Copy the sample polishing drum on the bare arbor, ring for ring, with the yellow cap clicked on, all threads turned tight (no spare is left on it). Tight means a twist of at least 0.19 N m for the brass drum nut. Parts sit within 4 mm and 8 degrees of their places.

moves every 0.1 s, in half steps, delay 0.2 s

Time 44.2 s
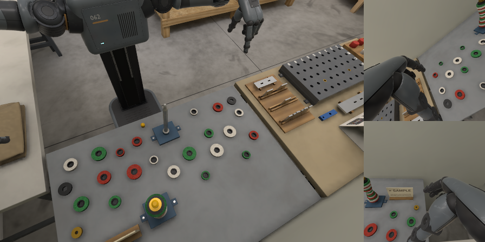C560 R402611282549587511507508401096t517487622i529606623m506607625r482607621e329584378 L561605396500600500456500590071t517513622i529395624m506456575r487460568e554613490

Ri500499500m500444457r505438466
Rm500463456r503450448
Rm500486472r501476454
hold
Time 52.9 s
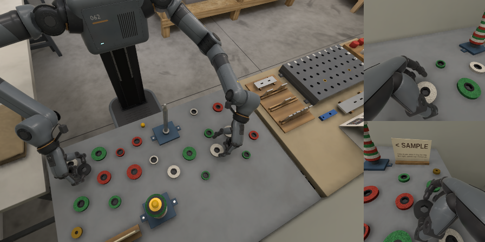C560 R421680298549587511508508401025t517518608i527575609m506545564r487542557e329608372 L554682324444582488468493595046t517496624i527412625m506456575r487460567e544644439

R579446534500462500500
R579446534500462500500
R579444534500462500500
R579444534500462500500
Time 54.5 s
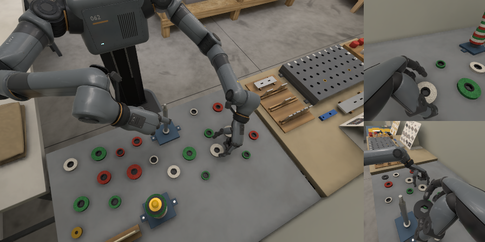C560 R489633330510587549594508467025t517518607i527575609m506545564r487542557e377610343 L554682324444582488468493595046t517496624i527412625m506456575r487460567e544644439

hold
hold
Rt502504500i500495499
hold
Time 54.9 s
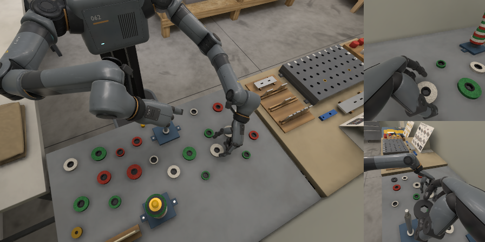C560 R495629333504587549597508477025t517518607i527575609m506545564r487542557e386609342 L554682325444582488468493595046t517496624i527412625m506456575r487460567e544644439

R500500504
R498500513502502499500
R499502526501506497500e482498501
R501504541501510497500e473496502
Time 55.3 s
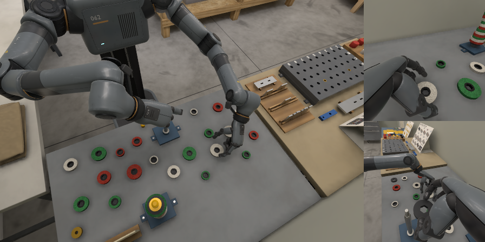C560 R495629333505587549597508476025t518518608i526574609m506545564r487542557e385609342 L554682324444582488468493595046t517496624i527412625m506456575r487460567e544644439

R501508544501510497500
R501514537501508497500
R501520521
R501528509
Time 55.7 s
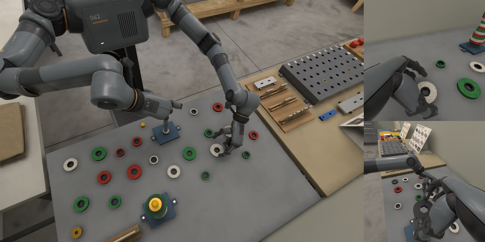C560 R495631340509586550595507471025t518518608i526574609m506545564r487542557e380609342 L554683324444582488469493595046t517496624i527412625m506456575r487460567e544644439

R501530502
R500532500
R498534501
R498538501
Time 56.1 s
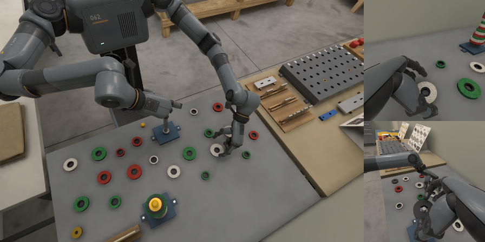C560 R495636343511586550595506469025t518518608i526574609m506545564r487542557e379611342 L554682324444582488468493595046t517496624i527412625m506456575r487460567e544644439

R500546500
R500558500
R500568500e493522504
R500572500
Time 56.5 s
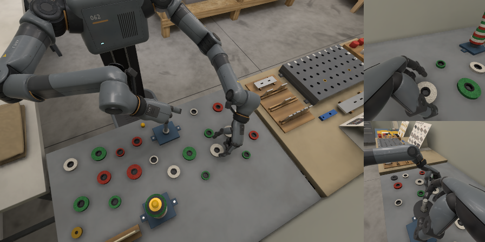C560 R495643343511586550595506469025t518518608i526574609m506545564r487542557e378615343 L554682324444582488468493595046t517496624i527412625m506456575r487460567e544644439

R498572501
R498572501
R498572501t500505499
R500574500
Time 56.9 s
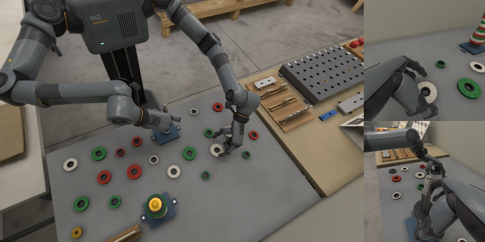C560 R495658343511586550595506469025t518518608i526574609m506545564r487542557e378621344 L554682324444582488468493595046t517496624i527412625m506456575r487460567e544644439

R500572500
R498566501
R498552501
R500532500
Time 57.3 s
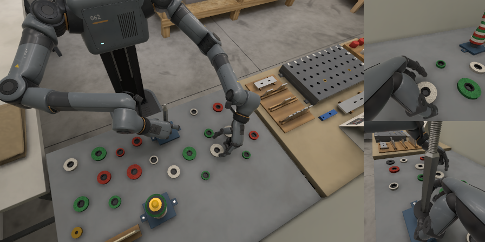C560 R495675343511586550595506469025t517518608i526575609m506545564r487542557e378628346 L554682324444582488468493595046t517496624i527412625m506456575r487460567e544644439

R500514500
R498504501
Re499494498
hold
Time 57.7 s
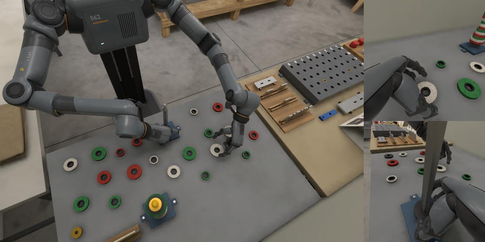C560 R495683343511586550595506469025t517518608i527575609m506545564r487542557e379632347 L554682324444582488468493595046t517496624i527412625m506456575r487460567e544644439

hold
Rt500503500i499496500
Rt500499507i500503509m500500502
Rt499487514i501519515m500499505r500499503
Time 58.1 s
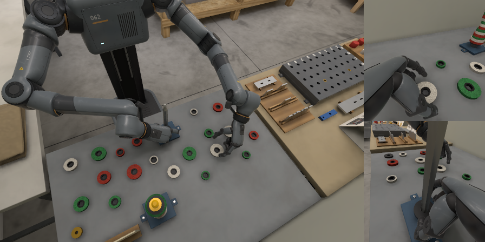C560 R495683343511586550595506469025t517518608i527575609m506545564r487542557e379631347 L554682324444582488468493595046t517496624i527412625m506456575r487460567e544644439

Rt499477514i502527513m500500506r500499505
Rt500471507i502522506m500500506r500500507
Rm500500506r500499506
Ri501504499r500499505
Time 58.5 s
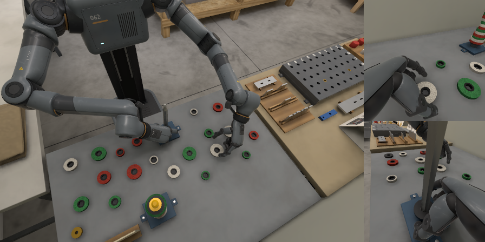C560 R495683343511586550595506469036t517512618i527587622m506544567r487541558e379631347 L554682324444582488468493595046t517496624i527412625m506456575r487460567e544644439

Ri500503499m500500503
hold
R499498494t500505502i499492501
R497498483t500510502i499485502
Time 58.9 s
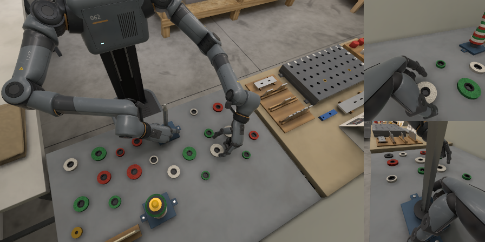C560 R495684343511586550595506469069t517488622i529603624m506544574r487540566e379631347 L554682324444582488468493595046t517496624i527412625m506456575r487460567e544644439

R491494466t500511502i499486501
R484490447500502500500t500512501i500496500
R472486430502504499500t500508500i500497500
R457484421503504501500
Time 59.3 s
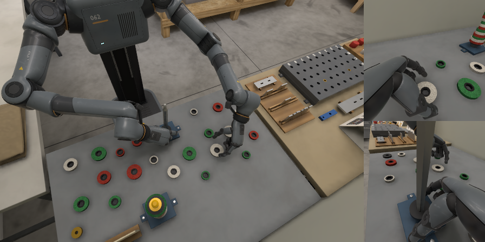C560 R494683339511586550595506469057t517495624i528592625m506544575r487540567e379631346 L554682324444582488468493595046t517496624i527412625m506456575r487460567e544644439

R443488417504506500500t500497499i500499500
R433492416504508500500t500499500i500494500m500500499r500500499
R428500415504508500500t500501500i500500499m500499500r500500501e479492501
R425508414504508500500t500501500i500500499r500501500e487496501
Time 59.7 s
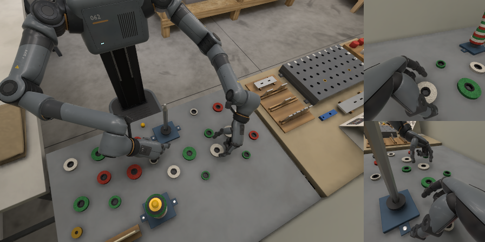C560 R488680325513585551594506466047t517503624i527589625m506544575r487540567e376629346 L554682324444582488468493595046t517496624i527412625m506456575r487460567e544644439

R431512420504508500500t500507500i500497500m500500498r500500498e494500501
R437514431504508500500t500501499i500501500m500501500r500500499e502500499
R451510446504506500500t500501500i500497501
R468506463i500502500m500500502r500500501
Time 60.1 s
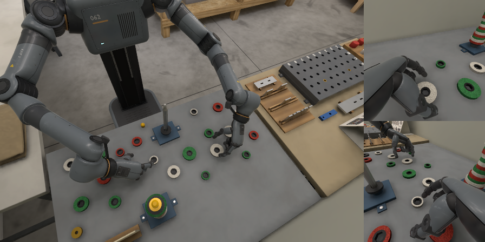C560 R472681307517583553592507461047t517503624i527588625m506543575r487541567e373629347 L554682324444582488468493595046t517496624i527412625m506456575r487460567e544644439

R484504482500502500500t500499500r500500501
R494500494
Ri500501500
hold
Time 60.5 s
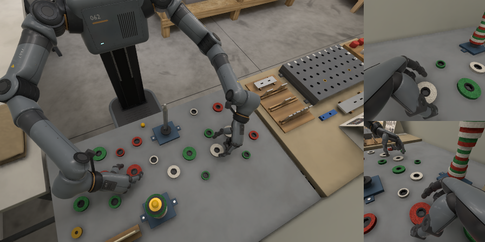C560 R463683296519582554590507458045t517504624i527587625m506544575r487540566e374629347 L554682324444582488468493595046t517496624i527412625m506456575r487460567e544644439

hold
R504510500
R508520502
R507526503
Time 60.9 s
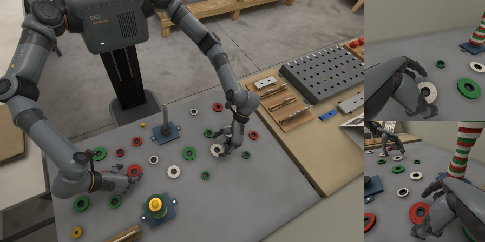C560 R463683296519582554590507457045t517504624i527588625m506544575r487540566e374629347 L554682324444582488468493595046t517496624i527412625m506456575r487460567e544644439

R504526502t500501500i500498500
R503522501t500507500i499492500
R500514500t500510500i499489500
R500506500t500510500i500495500
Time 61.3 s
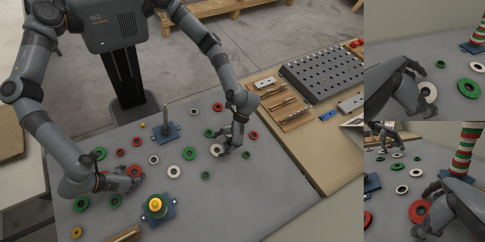C560 R464688297519582554590507457045t517504624i527587625m506544575r487540566e376631347 L554682324444582488468493595046t517496624i527412625m506456575r487460567e544644439

Ri499495500
Rt499500500i500497500m500500499
Rt499504500i499493499m500500497r500500498
Ri499492499r500500497
Rt500507500m500500497
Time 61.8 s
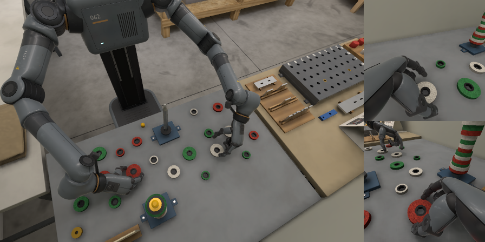C560 R464689297519582554590507457037t518509624i527581625m506544575r487540566e377631347 L554682325444582488468493595046t517496624i527412625m506456575r487460567e544644439

R498502501m500500497r500500497
R498500501m500500497r500500497
R500496500
R501488502m500500497r500500497
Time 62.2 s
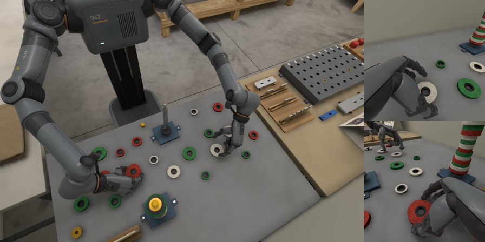C560 R464689297519582554590507457037t517508624i527579625m506544571r487540563e377631347 L554682325444582488468493595046t517496624i527412625m506456575r487460567e544644439

R506472506500498500500
R511456510500496500500
R525438522500490500500t501507500m500500497r500501498
R538426536500484500500e507468489
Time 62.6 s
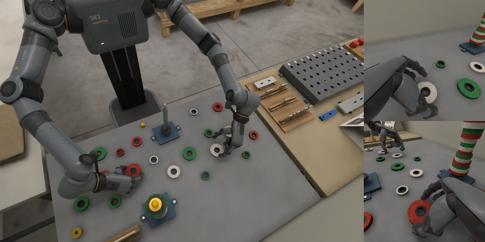C560 R465686297519582554590507458037t517508624i527579625m506544568r487540560e376631347 L554682324444582488468493595046t517496624i527412625m506456575r487460567e544644439

R548416546500480500500
R552414548500480500500m500501499r500501499
R553412550500478500500
R553412550502478499500
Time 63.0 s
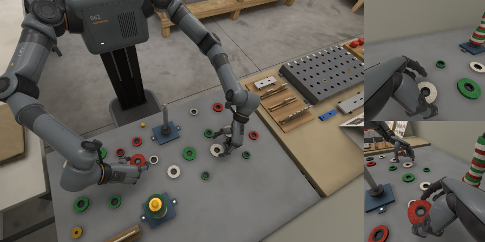C560 R470673303514582555594507465037t517508624i527579625m506544565r487541558e377625345 L554682324444582488468493595046t517496624i527412625m506456575r487460567e544644439

R553412550502478499500
R553414550500478500500e549462492
R554414551500478500500e552458494
R553412550502480499500e556456496
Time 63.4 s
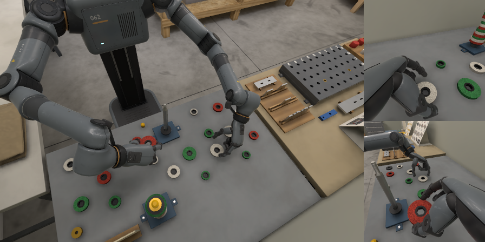C560 R483652315504582557598507483037t517509624i527579625m506545565r487542557e385618343 L554682324444582488468493595046t517496624i527412625m506456575r487460567e544644439

R553412550503480501500e562460502
R548420546500480500500e566462505
R530450531500488500500
R511482510500496500500
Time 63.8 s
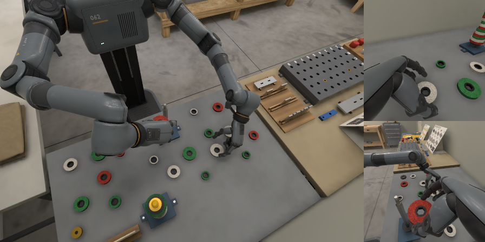C560 R494633326495582557600507499037t517509624i527579625m506545565r487542557e397609342 L554682324444582488468493595046t517496624i527412625m506456575r487460567e544644439

hold
hold
hold
hold
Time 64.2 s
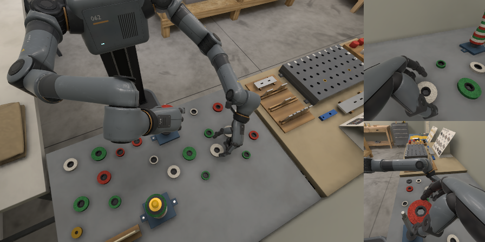C560 R498627330491582557600507505037t517509624i527579625m506545565r487542557e402606343 L554682324444582488468493595046t517496624i527412625m506456575r487460567e544644439

R499500510
R496502521
R493502535501500502500
R492504545499498503500
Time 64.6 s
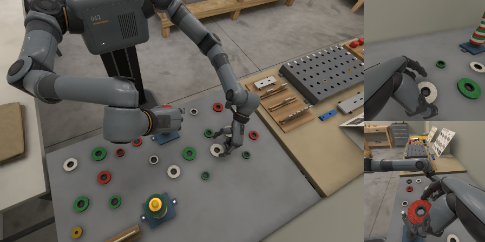C560 R498627330492582557600507504037t517509624i527579625m506545565r487542557e402606343 L554682324444582488468493595046t517496624i527412625m506456575r487460567e544644439

R495508545
R497514537
R497520523
R498528508501500502500t502507500i499493500 L500502500
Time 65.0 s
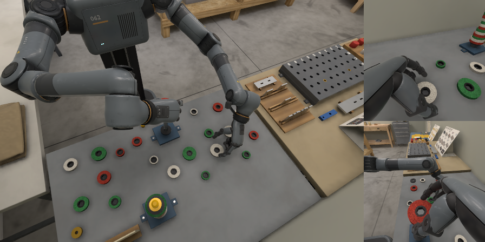C560 R496628339490582556599509505037t517509624i527579625m506545565r487542557e397608342 L554682324444582488468493595046t517496624i527412625m506456575r487460567e544644439

R499530503 L502512496
R500532500 L506522494
R500534500e494510501 L506530494
R500538500e494510501 L506532494
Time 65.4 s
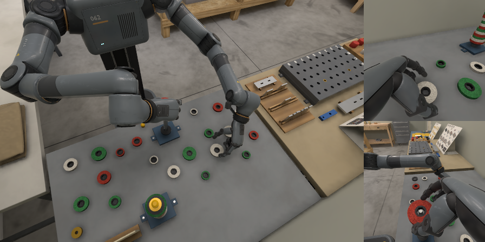C560 R496634342489582556599509505037t517508624i526579625m506545565r487542557e395611342 L554683324444582488468493595046t517496624i527412625m506456575r487460567e544644439

R500548500 L502526496
R498558501 L499518498
R500564500 L500508500
R500572500
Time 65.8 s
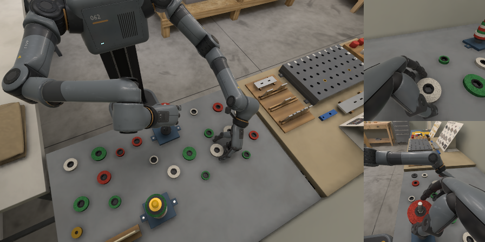C560 R496642341489582557599509505037t517508624i526579625m506545565r487542557e394614342 L555689323444582488469493595046t517496624i527412625m506456575r487460567e542645436

R500576500 L498508501502500499500i500499500
R500574500
R500574500e500528507
R500574500e501524506 Lt499500500i500498500
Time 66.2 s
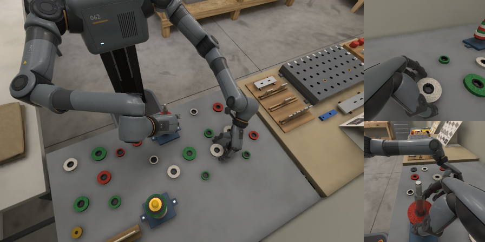C560 R496657341489582557599509505037t517509624i526579625m506545565r487542557e394622344 L555690323444582487469494595045t517496624i527413625m506456575r487460567e542645436

R500568500
R500562500
R500544500
R500526500t501505500i499495499
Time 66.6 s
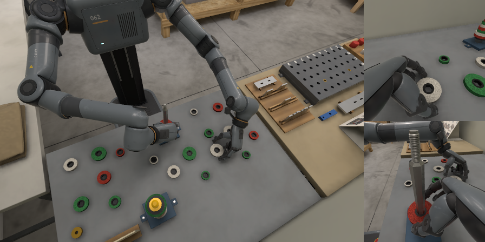C560 R496671342489582557599509505037t517509624i526580625m506545565r487542557e395628345 L555690323445582487469494595045t517496623i527412625m506456575r487460567e542645436

R500510500t501502500i500498500
Rt500499500i500501500 Li500497501
Rt500499500i500501500
Rt500498500i500502500
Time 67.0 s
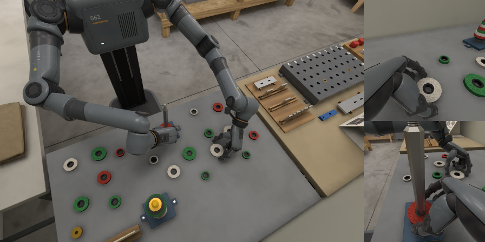C560 R496679342490582557599509505037t517509624i527580625m506545565r487542557e395630346 L555690323445582487468494595045t517496624i527412625m506456575r487460567e542645436

Rt500497500i500502500
Rt500496500i500503500 Lt500495500i500502499m500500499r500500498
Rt500498500i500505500m500499503r500499503 Lt500493500i500505499m500500497r500500497
Rt500501500m500499507r500499505
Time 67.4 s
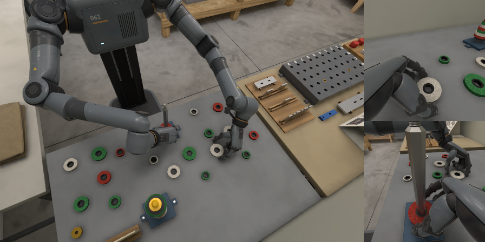C560 R496679342490582557599509505040t517506624i527582625m506545565r487542557e395630346 L555689323445582487468494595045t517496624i527412626m506456575r487460567e542645436

Rt500501500m500499507r500498506 L500508500i500506500m500500497r500500497
Rm500500506r500499506 Lt500497500i500503500m500500497r500500497
Rm500500504 Lt499499500i500502500m500500497r500500497
Rr500500503 Lt499500500i500501500r500499498
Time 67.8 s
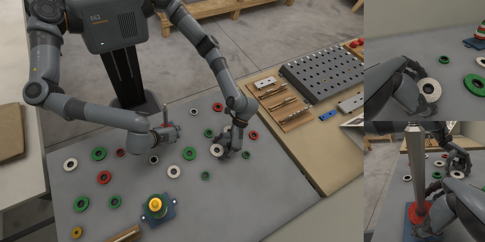C560 R496679342490582557599509505043t517505624i527587625m506544570r487541562e395630346 L555690323444582487468493595041t518493623i527414625m506456572r487460564e542645436

R501500497 Lt499496500i500503500r500499500
R503500489m500500501 L498506501t499493500i499506500m500500499r500499499
R504498476 L498504501t499492500i499507500m500500498r500499498
R504494456500502500500 Lt500492500m500500497
